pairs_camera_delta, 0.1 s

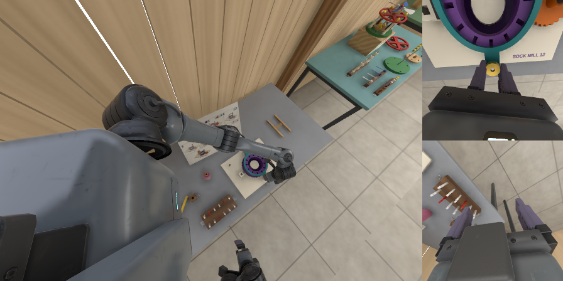R 126 492 594, 0 37 93, 17 91 -37, 94. L 344 221 847, 0 37 93, 94 -32 13, 28. Base. Head 80 68. Camera 955, 0 -37 -93

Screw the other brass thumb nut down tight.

R: position x=+0 y=+0 z=+0 | L: position x=+1 y=-1 z=+0 rotation rx=+0.0 ry=+10.5 rz=+26.1 grip=-28 | base forward=+0 left=+0 turn_left=+0.0 | head pan=-0.1 tilt=+0.0
